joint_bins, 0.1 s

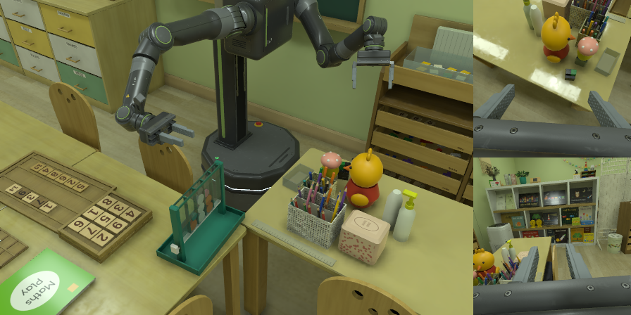R joints -56 96 52 59 73 -124, 338 -804 898, 100 7 0, 7 -100 0, 40. L joints 57 -20 81 14 -104 145, 611 -123 842, 29 -51 -81, -92 -37 -10, 110. Torso joints 493. Camera 1056 -1509 1580, -48 63 -60, 81 59 -2

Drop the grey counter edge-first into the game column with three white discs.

done
